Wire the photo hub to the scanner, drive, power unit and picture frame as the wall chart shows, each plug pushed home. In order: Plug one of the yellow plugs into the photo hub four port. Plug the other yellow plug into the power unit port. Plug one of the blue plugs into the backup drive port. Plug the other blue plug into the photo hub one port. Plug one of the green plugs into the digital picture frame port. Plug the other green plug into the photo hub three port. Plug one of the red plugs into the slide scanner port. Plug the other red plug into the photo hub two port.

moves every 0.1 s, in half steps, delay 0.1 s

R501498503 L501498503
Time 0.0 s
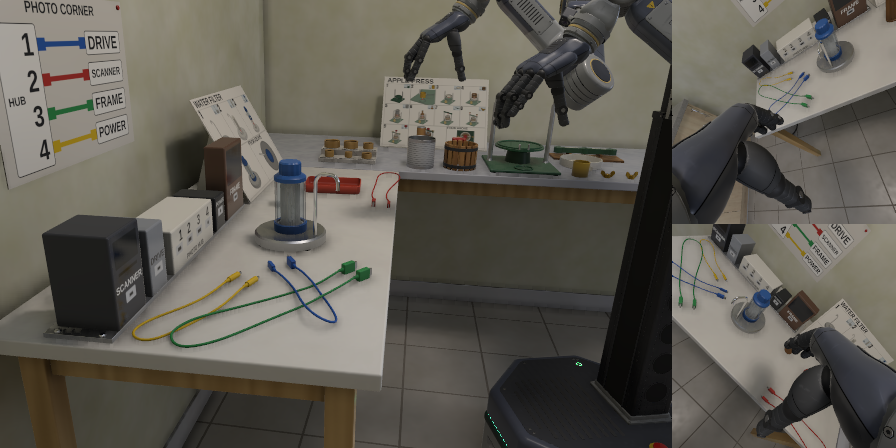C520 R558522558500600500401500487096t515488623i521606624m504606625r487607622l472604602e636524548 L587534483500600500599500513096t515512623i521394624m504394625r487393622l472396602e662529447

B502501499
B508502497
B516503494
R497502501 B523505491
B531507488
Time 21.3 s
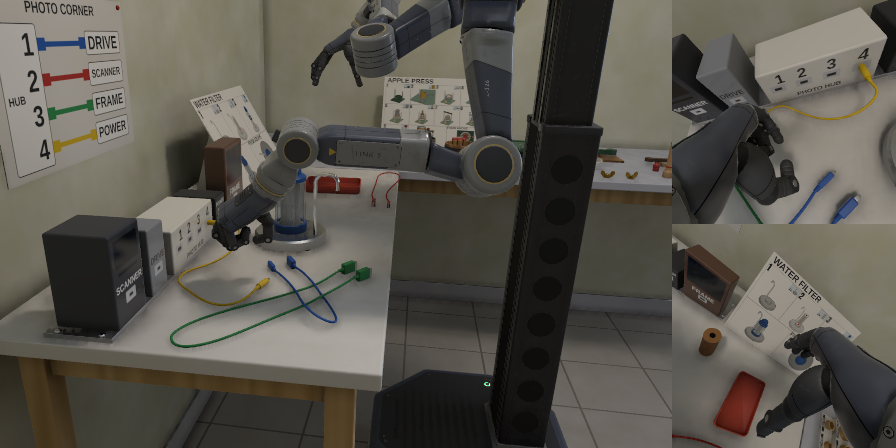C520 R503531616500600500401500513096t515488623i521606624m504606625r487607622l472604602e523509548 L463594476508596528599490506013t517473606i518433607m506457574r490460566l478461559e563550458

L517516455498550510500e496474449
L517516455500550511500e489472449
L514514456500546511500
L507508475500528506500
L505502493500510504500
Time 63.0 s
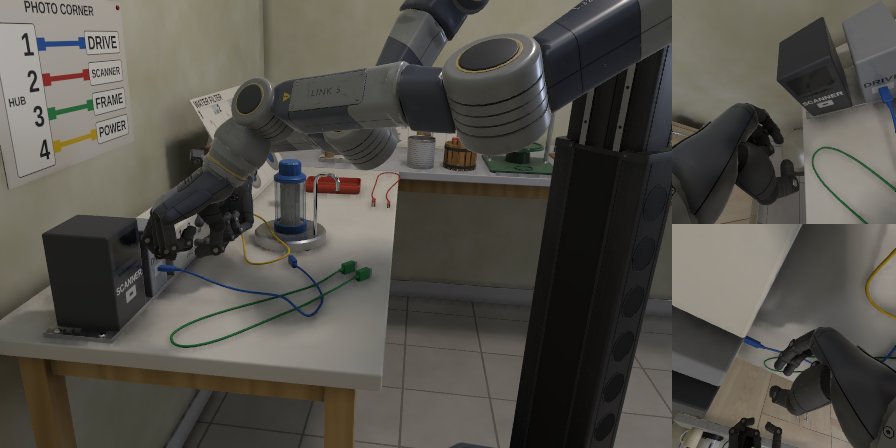C520 R447580465474507404510599504020t515529624i523565626m506564625r490540566l478539558e513537460 L451577421500600500596500527012t517472607i517434608m506457574r490460566l478461560e542514384

R503492499
hold
hold
Rt500499500i500502500m500499500
Rt499491502i499512502m500492494
Rt499476502i497526502m499481477
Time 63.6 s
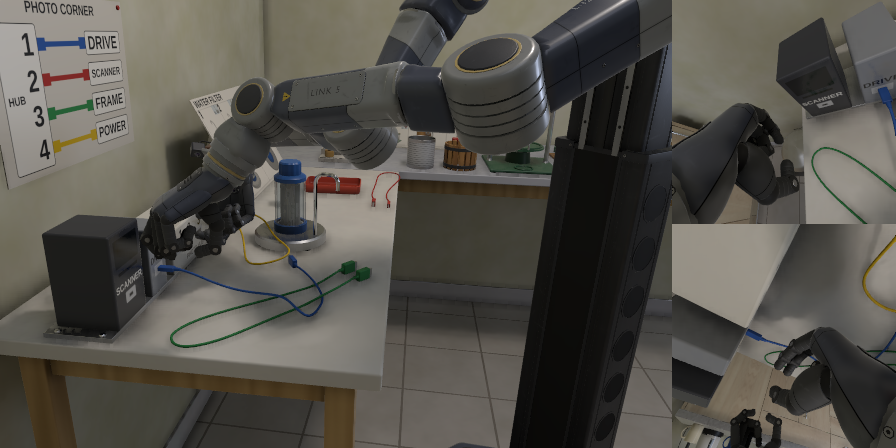C520 R447578465475506403510599503021t515529624i523565626m506564625r490540566l478539559e513537459 L451577421500600500596500527012t517472607i517434608m506457574r490460566l478461560e542514384

Rt500467500i496533499m500481461
Rt501469497i493527496m500490460
Rm501497477
Rm501499491
Rm500500496
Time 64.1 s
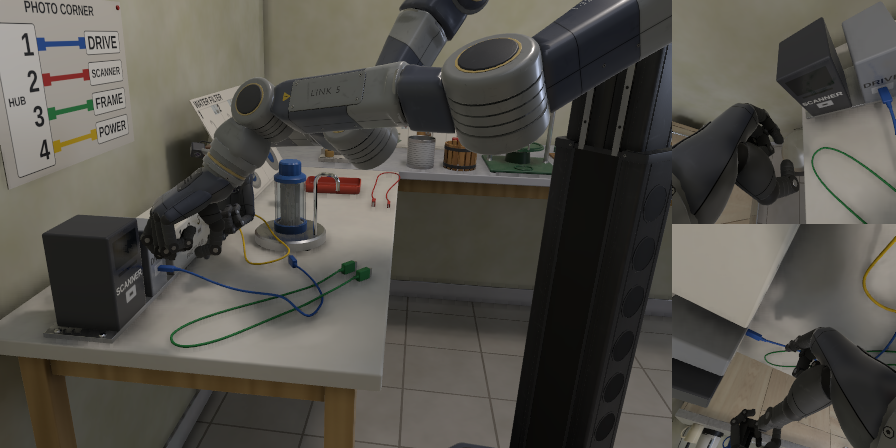C520 R447578465475506403510599503067t515491624i516604625m506543579r490540566l478539559e513537459 L451577421500600500596500527012t517472607i517434608m506457574r490460566l478461560e542514384

Rm500501497
hold
hold
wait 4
R518496504516512497500t500511501i500493501 L532474478500498500500
R534496511534522496500t500516500i500488501 L560450454500496500500
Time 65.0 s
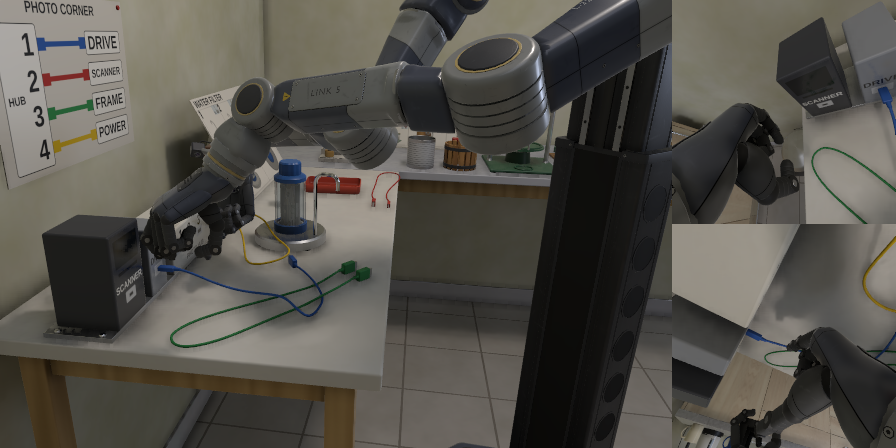C520 R447578465475506403510599503071t515488623i516604624m506543575r490540566l478539559e513537459 L451577421500600500596500527012t517472607i517434608m506457574r490460566l478461560e542514384

R543494512541526494500t500514498i500488500 L573440442500494500500e541506413
R541496511541528494500t500511493 L575442443500494500500e540500423
R536500513540528491500t500512485i499491487 L572444446500494500500
R536504513538528489500t500510485i500488482 L569448447501494498500
R536506513537528488500t501511490i501490485 L570450445501494498500
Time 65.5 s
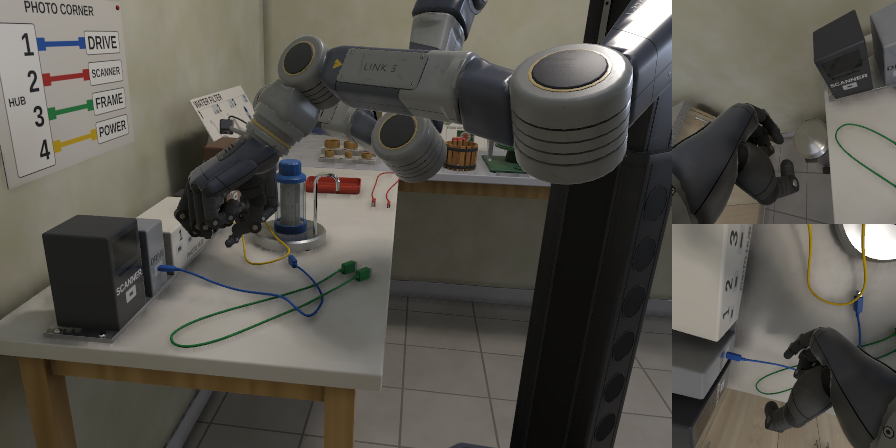C520 R456579469455540420521592534039t516511617i515586623m506543575r490540566l478539559e532540448 L469562407499600500595501532012t517472607i517434608m506457574r490460566l478461560e553516362

R534508511537526486500t501510496i501491493 L574450444499494497500e551498444
R535508509538526484500t500502499i500498498 L577452443499494497500e553494445
R535510509537528482500t500506498i501492497m500500498r500500498l500500499 L576456441501494498500e558496449
R534514511535528481500t500501500i500496500m500501500r499500500l500500501 L576458441501494498500e562500455
R533518510534526478500m500500501 L577460441499494497500e565498458
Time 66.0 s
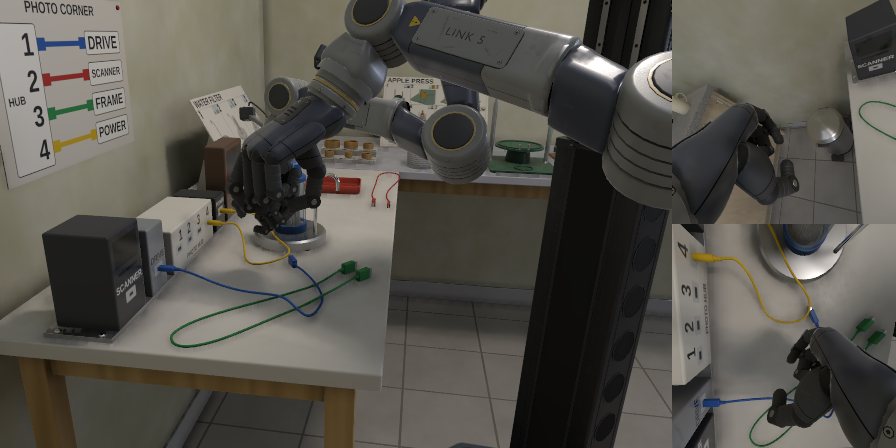C520 R465583473446570454544571555021t516522606i517573607m506543574r490540566l478539559e548538442 L488549392499600500593501537012t517472607i517434608m506457574r490460566l478461560e568516348

R531520509534528477500t501500501m500500501r500500501 L577462441498494499500e568498461
R530522511533528476500t501504499i501495499m500500499r500500499l501500499 L577464441500494500500e573498465
R530524511531528475500t500501500i500499500m500500499r501500500l501500500 L578468440501494498500e577498471
R530526511531528473500 L578470440499494497500e582498475
R530530511530528471500m500500501r500500501 L577472437499492497500e586500481
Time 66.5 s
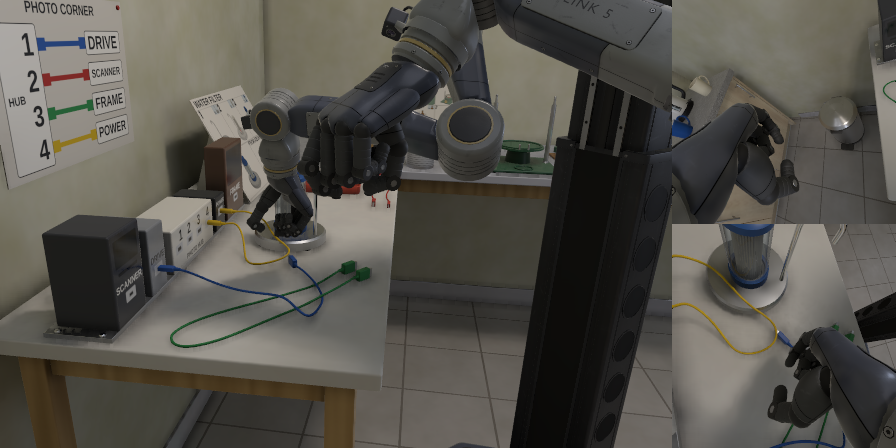C520 R473589478456589492571540558014t517526606i517567607m506544574r490540565l479539559e550536439 L509539376499600500590501543012t517472607i517434608m506457574r490460566l478461560e588516338

R529532513528528470500t500499500 L574476434501492498500e592500488
R529534515526526471500i500501500 L571478430501494498500e596500495
R525532514523524472500 L571480430500494500500e596500506
R516520508515516482500 L575486436500492500500e599506516
L583490444498494499500e599508526
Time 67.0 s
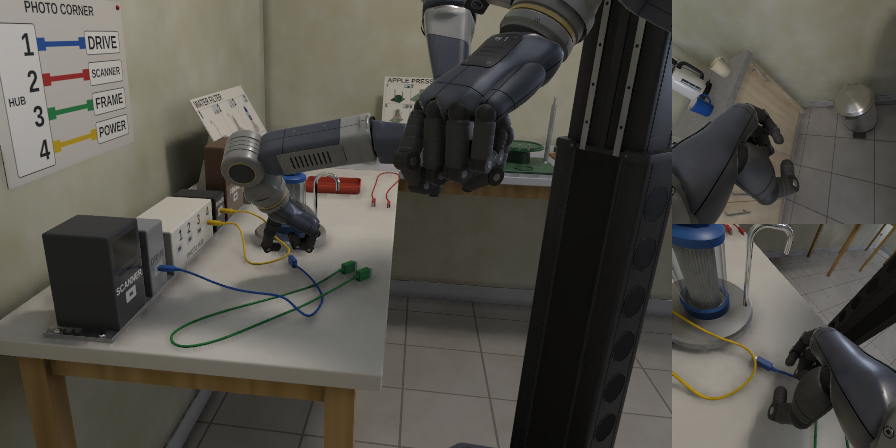C520 R482598482484595525590504544017t517524606i517570607m506544574r490540566l479539560e539535440 L529533357499600500588500548012t517472607i517434608m506457574r490460566l478461560e614517336

L587490449498494499500e599510537
L584492457501494498500e590510544
L554496475501496498500e553506530
hold
hold
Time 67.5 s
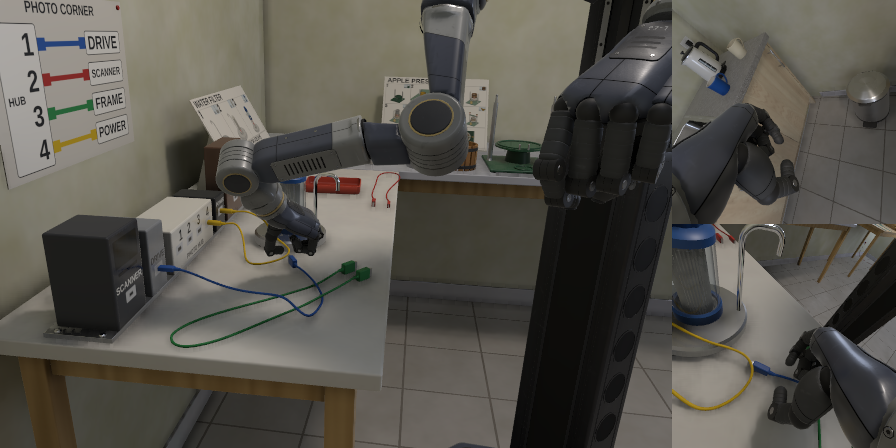C520 R483599482487595528591500541017t517524606i517570607m506544574r490540566l479539560e537534440 L550531344499600500585500553012t517472607i517434608m506457574r490460566l478461560e639520346

hold
hold
hold
R502500505 L502498505
L502498505
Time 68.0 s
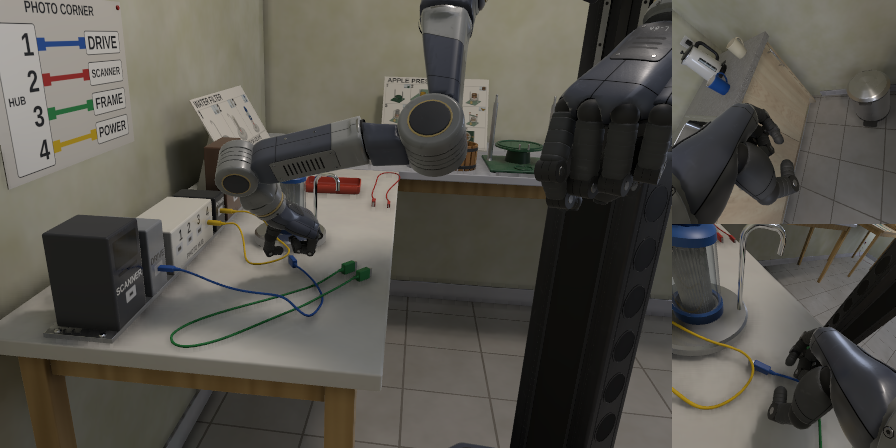C520 R483599482487595528591500541017t517524606i517570607m506544574r490540566l479539560e537534440 L549531344500600500585500553012t517472607i517434608m506457574r490460566l478461560e638520346

R500500504
hold
hold
R498518529500504500500
R494538551500506500500
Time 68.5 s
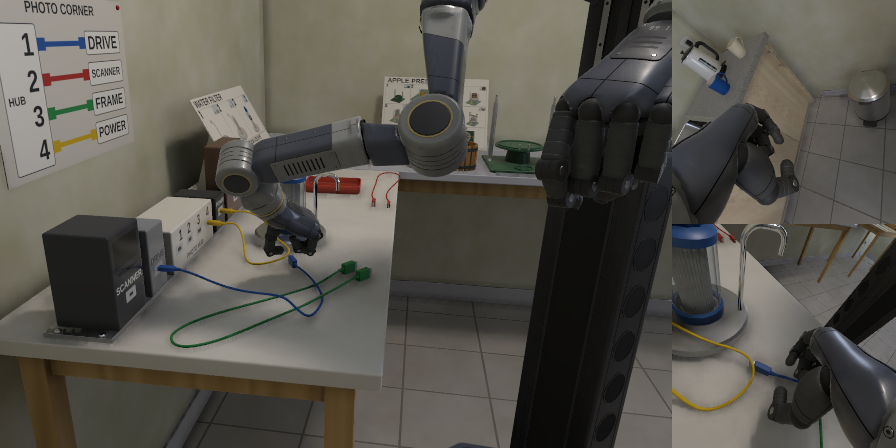C520 R483599483487595528591500541017t517524606i517570607m506544574r490540566l479539560e537535440 L550531345500600500585500553012t517472607i517434608m506457574r490460566l478461560e638520346

R496542539
R499536515
R496520500
R491504496
R489500496
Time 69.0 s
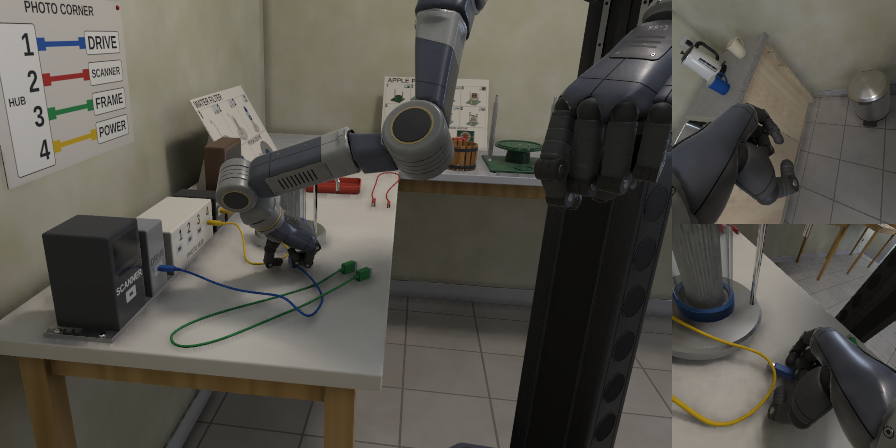C520 R481608490488595528592500539017t517524606i517570607m506544574r490540566l479539560e533537445 L549531345500600500585500553012t517472607i517434608m506457574r490460566l478461560e638520346

R489500496
R487500495
R488496498
R494488500
R503476497
